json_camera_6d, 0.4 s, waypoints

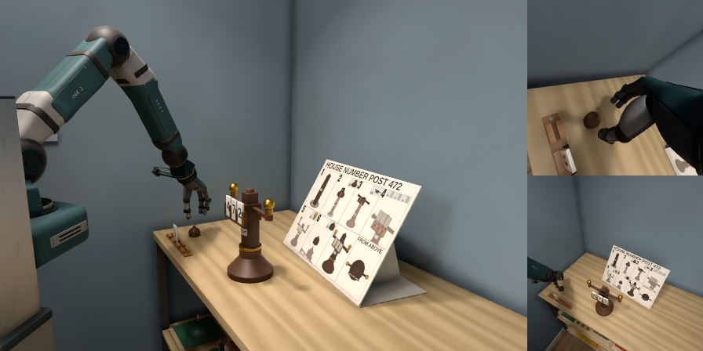R -227 124 1318, -3 98 17, 50 -14 85, 56, tips 15 11 124, 24 82 125, 6 83 126. Base. Camera 1278, 0 -98 -19
{"arm": {"position": [-0.227, 0.124, 1.318], "rotation": [-0.863, -0.111, 0.493, 0.505, -0.135, 0.853], "gripper": 0.056, "thumb": [0.015, 0.011, 0.124], "index": [0.024, 0.082, 0.125], "middle": [0.006, 0.083, 0.126]}, "base": [0.000, 0.000, 0.000]}

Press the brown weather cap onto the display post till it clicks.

{"arm": {"position": [-0.234, 0.150, 1.331], "rotation": [-0.884, -0.083, 0.460, 0.467, -0.168, 0.868], "gripper": 0.056, "thumb": [0.015, 0.012, 0.124], "index": [0.024, 0.082, 0.125], "middle": [0.006, 0.083, 0.125]}, "base": [0.000, 0.000, 0.000]}
